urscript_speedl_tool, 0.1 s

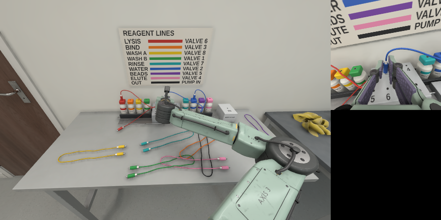R -5 356 612, -1 30 95, 99 16 -4, 13. Base. Head 6 36. Camera 1364, 0 58 81, 100 0 0

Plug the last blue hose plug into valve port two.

speedl(in_tool([-0.064, -0.020, 0.109, 0.03, 0.42, -0.46]), a=5)
rq_move(255)
set_base([0.000, 0.000, 0.00])
set_head([0.00, 0.00])
